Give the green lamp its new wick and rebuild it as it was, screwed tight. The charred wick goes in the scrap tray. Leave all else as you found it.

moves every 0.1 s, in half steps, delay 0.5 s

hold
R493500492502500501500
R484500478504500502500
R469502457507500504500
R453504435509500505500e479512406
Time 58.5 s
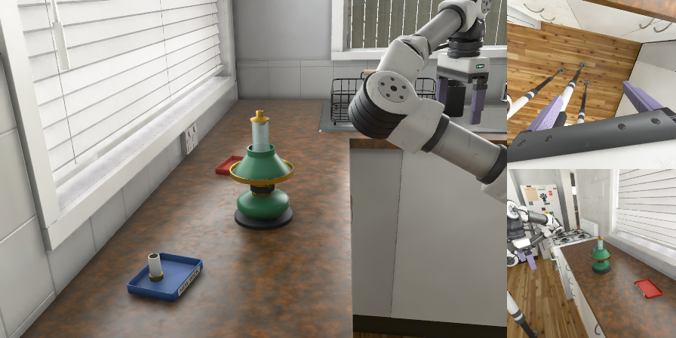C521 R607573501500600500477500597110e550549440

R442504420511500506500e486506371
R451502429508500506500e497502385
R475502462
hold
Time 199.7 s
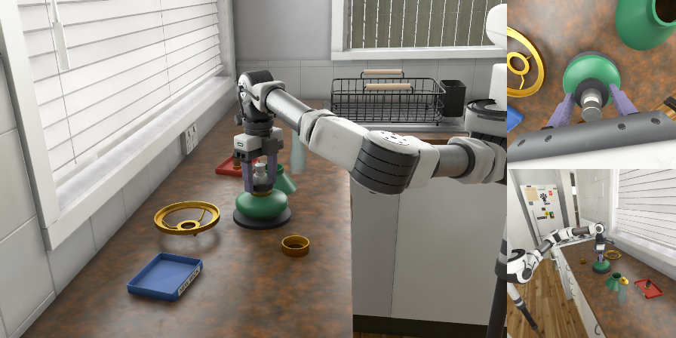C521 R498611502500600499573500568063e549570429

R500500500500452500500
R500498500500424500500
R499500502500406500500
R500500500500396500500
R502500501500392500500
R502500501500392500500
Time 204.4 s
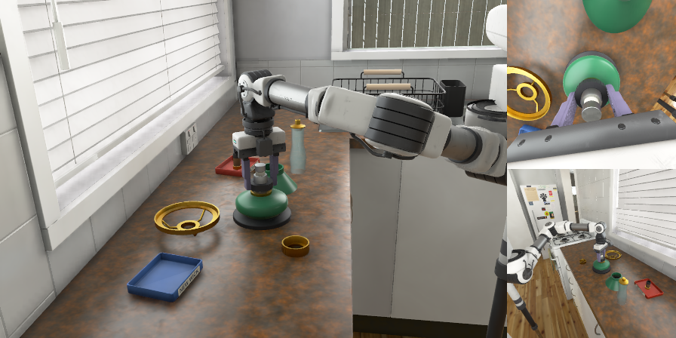C521 R498611502500600500595500533053e554555431

R500502500500608500500
R498502499500608500500e488536496
R498502499500608500500
R498502499502608501500
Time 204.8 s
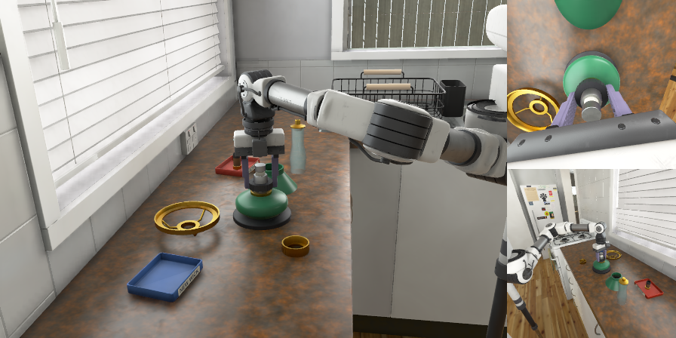C521 R498611502500600499600500493053e553557430

R498502499502608501500
R498502499500608500500
R497502501502608501500e503494499
R497502501502608501500
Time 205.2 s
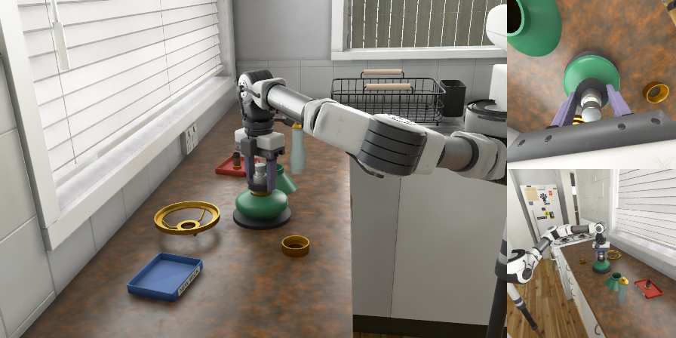C521 R499611502501600499566499425053e551563430

R497502501502608501500
R497502501502608501500
R497502501502608501500e503492499
R499502502500608500500
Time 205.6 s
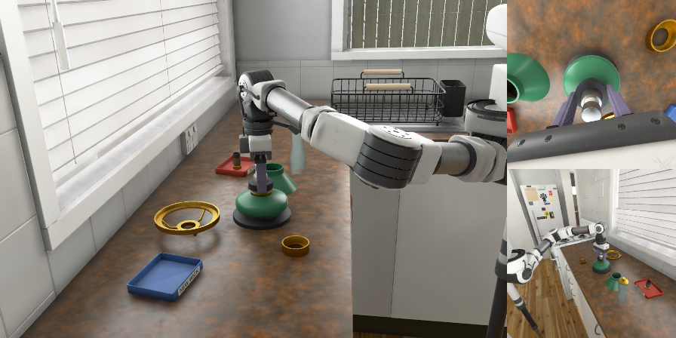C521 R499611502500600499494499400053e550568429

R499502502500608500500
R499502502501608498500e498510499
R499502502500608500500e505486498
R499502502500608500500
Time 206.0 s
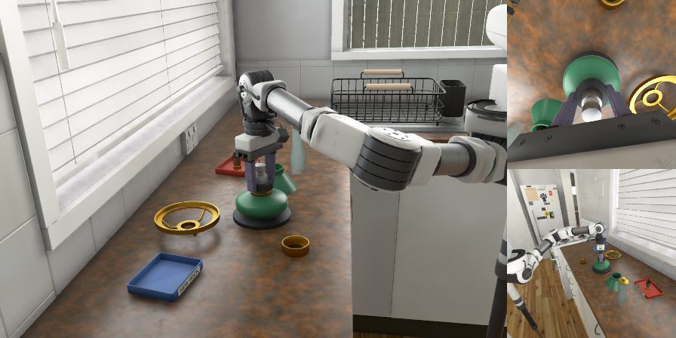C521 R499611502500600499425499433053e550569429

R499502502501608498500
R499502502500608500500e495514502
R499502502500608500500e503492499
R500502500500608500500
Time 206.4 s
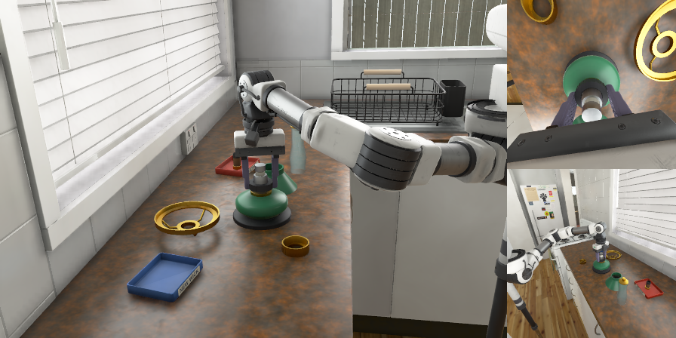C521 R498611502500600499400500505053e550569429

R500502500500608500500
R502502501500608500500e500500500
R502502501500608500500e504484500
R500502500500608500500
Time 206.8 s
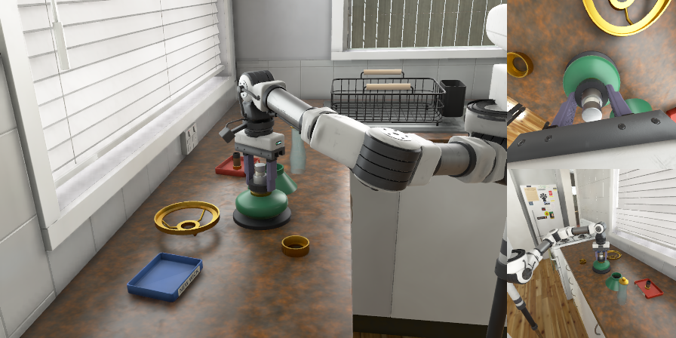C521 R498611502500600499432500574053e550569429

R500502500500606500500
R500502500500588500500
R500502500500564500510
R501502498500534500500
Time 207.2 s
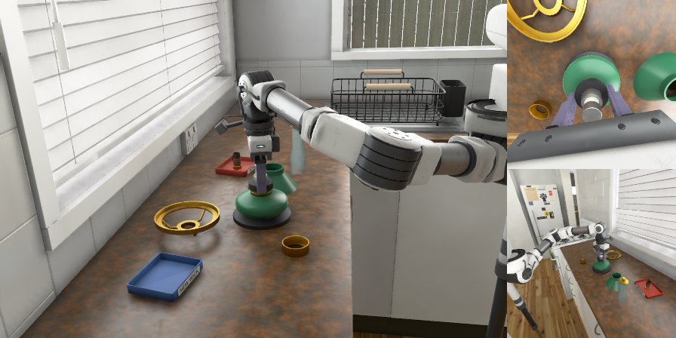C521 R498611502500600500503500600053e550569429

R501502498500512500500
hold
hold
hold
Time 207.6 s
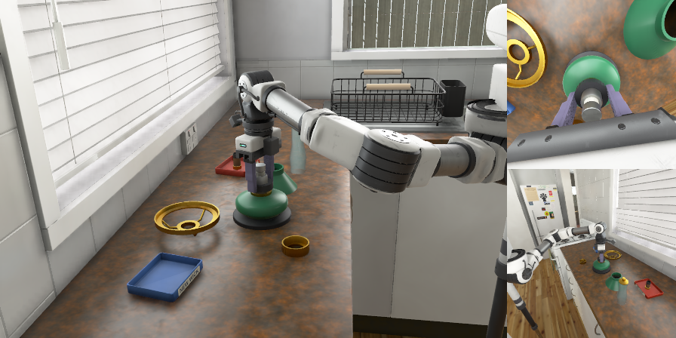C521 R498611502500600500566500575053e549570429

R500498500500478500500
R500498500500452500500
R500498500500424500500
R500500500500404500500
R499500502500396500500
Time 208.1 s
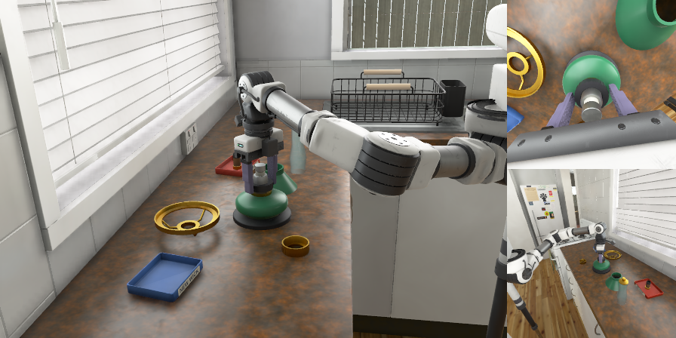C521 R498612502500600500573500568063e549571429

R499500502500394500500
R500500500500392500500
R500500500501392498500
R500500500501392498500
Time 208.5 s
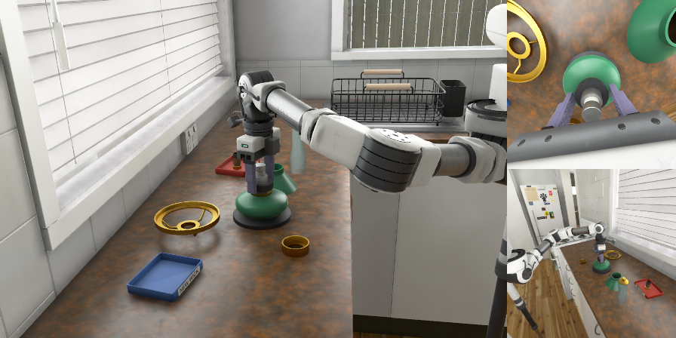C521 R498611502500600500548500587063e550569429

R500500500500392500500e512466504
R502500501500392500500
R502500501500392500500e508478502
R500500500500392500500e498504499
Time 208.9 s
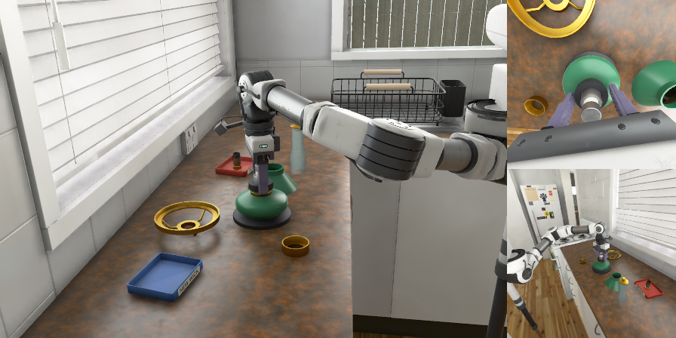C521 R498611502500600499474501597063e551564429

R500500500500392500500
R500500500500392500500e504490502
R500498500500392500500e500500500
R500500500500392500500
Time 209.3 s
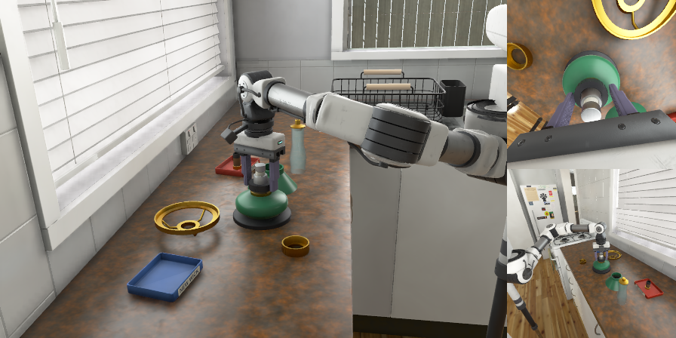C521 R498611502500600499414501551063e553558430

R500502500500392500500e498504499
R500500500500392500500e499506497
R500500500500392500500
R500500500500392500500e498506499
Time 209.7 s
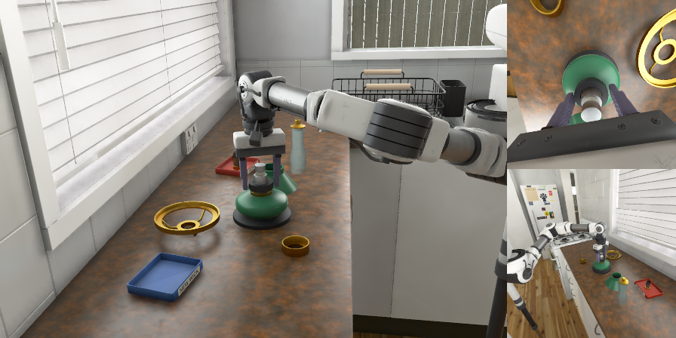C521 R498611502500600499403500475063e553557430

R500500500500392500500
R500502500500394500500e502494501
R500500500500392500500e500500500
R500500500500392500500e498506499
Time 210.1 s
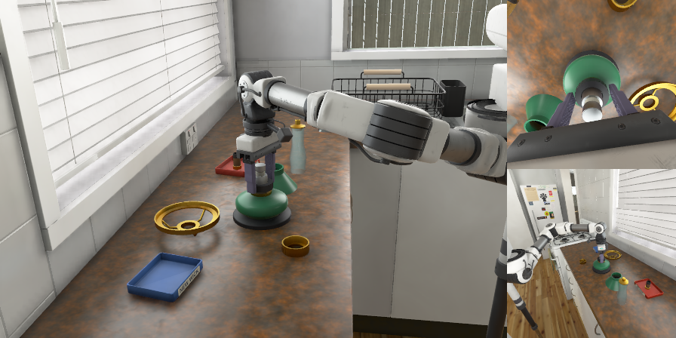C521 R499611502500600499449500414063e553557430

R500500500500392500500e500500500
R500500500500392500500e498504499
R500500500500392500500
R500500500501392498500
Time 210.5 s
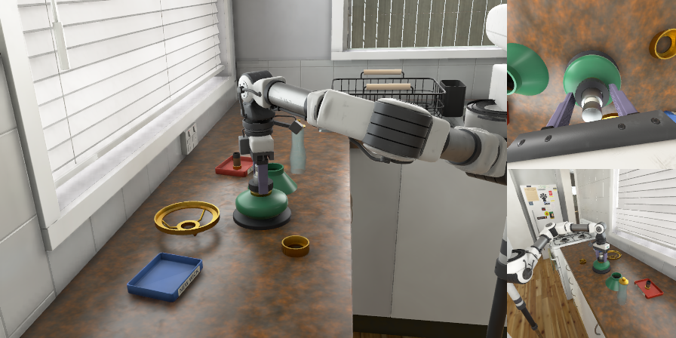C521 R498612502500600499524499403063e554556430

R500498500500396500500e508476506
R500500500500414500500
R500500500500436500500
R500500500500464500500
